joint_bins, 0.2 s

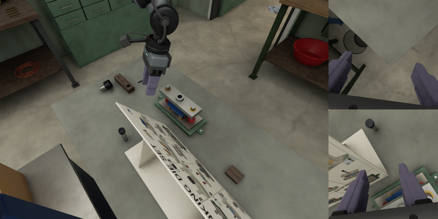R joints 33 93 -93 122 -21 -42 -11, 235 -500 214, 24 -26 -94, -93 -35 -13, 48. L joints 94 11 -115 97 -58 -3 -106, 452 -10 332, 9 -14 -99, -97 20 -11, 94. Torso joints 695. Base. Camera 643 -398 627, -60 -9 -79, -8 100 -5

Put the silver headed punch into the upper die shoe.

116 142 121 121 191 150 36 130 128 128 128 128 128 128 128 255 128 128 128 128
